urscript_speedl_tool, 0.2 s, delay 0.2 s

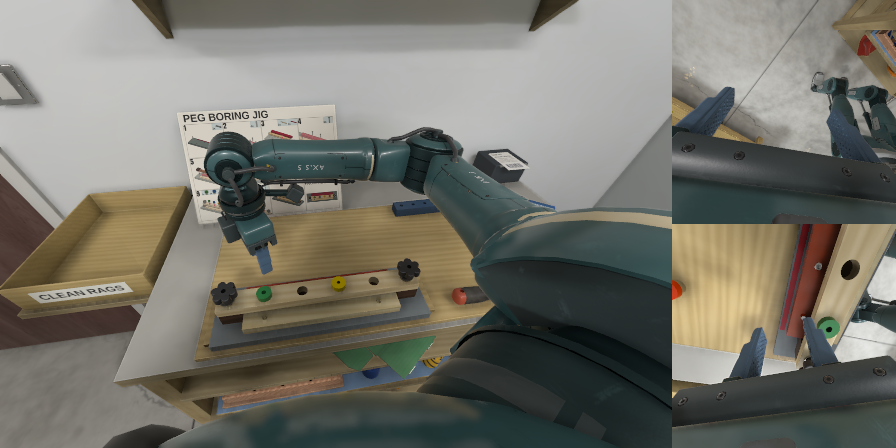R -146 382 327, 0 100 0, 56 0 -83, 44. L -558 211 -189, 0 100 0, 81 0 59, 110. Base. Head -36 42. Camera 500, 0 67 74, 100 0 0

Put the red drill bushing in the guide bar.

speedl(in_tool([0.083, -0.189, 0.055, 0.01, 0.02, -0.11]), a=5) # right
rq_move(152) # right
speedl(in_tool([0.000, 0.000, 0.000, 0.00, 0.00, 0.00]), a=5) # left
rq_move(0) # left
set_base([0.000, 0.000, 0.00])
set_head([0.00, 0.00])
